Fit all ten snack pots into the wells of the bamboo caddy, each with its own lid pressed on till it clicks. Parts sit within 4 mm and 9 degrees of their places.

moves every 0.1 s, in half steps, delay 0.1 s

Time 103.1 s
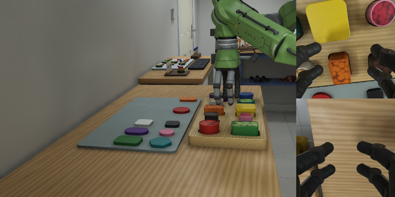C514 R576552616500600500474500404031t518476647i518524646m482524646r482476646e612516553 L552565495501600500453501412067t518542646i518459647m482458647r482542647e597527438

L447500494500522503500
L449500495502522501500
L447500494500522500500
L447500494499524502500
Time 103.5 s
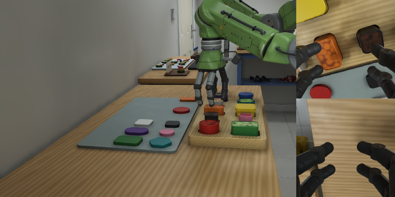C514 R576552616500600500474500404031t518476647i518524646m482524646r482476646e612516553 L540565494501600500439501421067t518542646i518459647m482458647r482542647e592526443

L449502495500522503500
L449504495500522503500
L447506494500522503500
L450506494502522501500
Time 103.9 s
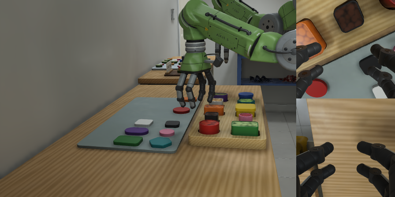C514 R576552616500600500474500404031t518476647i518524646m482524646r482476646e612516553 L528566493500600500426500432067t518542646i518459647m482458647r482542647e586525448

L447510494500520500500
L437526493499518502500
L431540494500516503500
L453540494
